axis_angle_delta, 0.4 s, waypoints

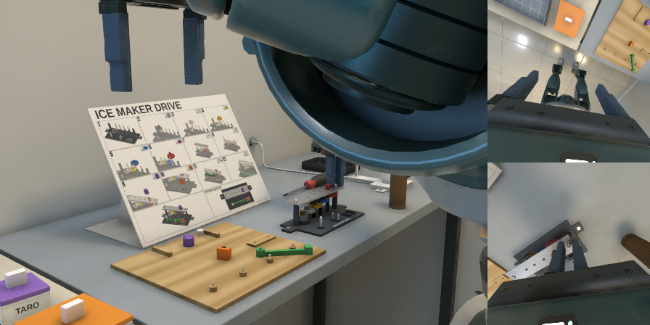R 401 -625 922, 1 0 -100, -51 -86 -1, 15. L 346 66 1199, 0 0 -100, 0 -100 0, 110. Base. Camera -16 507 1226, 50 -84 -21, -86 -51 -1

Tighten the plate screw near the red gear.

right position: 0.1 0.1 0.0; rotation: -0.06 0.05 -1.00 0.3; gripper: 0.0
left position: 0.0 0.0 0.0
base: -0.1 0.0 0.0
